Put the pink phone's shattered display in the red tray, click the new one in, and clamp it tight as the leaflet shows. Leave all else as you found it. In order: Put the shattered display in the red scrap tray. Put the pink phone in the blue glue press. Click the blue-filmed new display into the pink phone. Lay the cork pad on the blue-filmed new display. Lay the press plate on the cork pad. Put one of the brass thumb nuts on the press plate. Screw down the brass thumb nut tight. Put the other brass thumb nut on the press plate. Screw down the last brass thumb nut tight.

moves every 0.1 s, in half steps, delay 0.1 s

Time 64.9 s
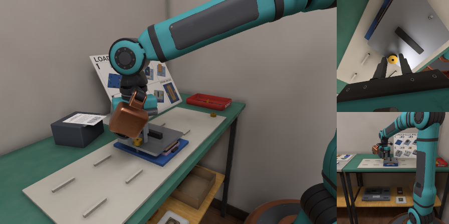C521 R478566370500600500591500541033

R502496500500364500485
hold
R502498500500474500500
R500498500500544500500
R500498500500594500500
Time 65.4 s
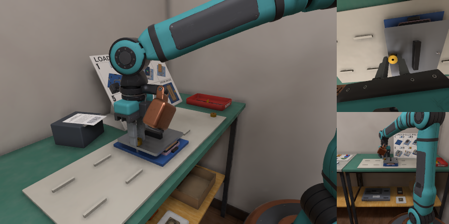C521 R478566370500600500553500585025

R502498500500624500500
R502498500500636500490
R502498500500640500500
R502498500500640500500
R502498500500640500500
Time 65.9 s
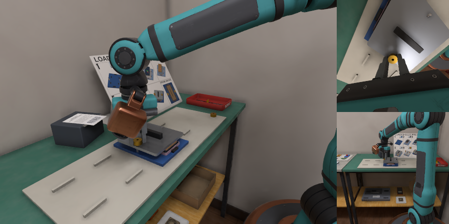C521 R478566370500600500600500508025

R502498500500638500500
R502498500500638500500
R502498500500638500500
R502498500500640500500
R502498500500640500500
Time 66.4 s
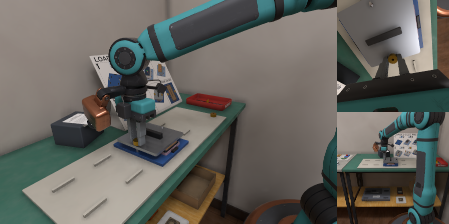C521 R478566370500600500561500421025

R502498500500640500500
R502498500500640500500
R502498500500640500500
R502498500500638500500
R502498500500638500500
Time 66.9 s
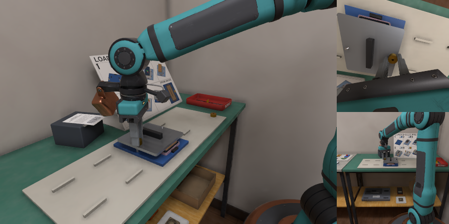C521 R478566370500600500467500406025

R502498500500638500500
R502498500500640500500
R502498500500640500500
R502498500500640500500
R502498500500640500500
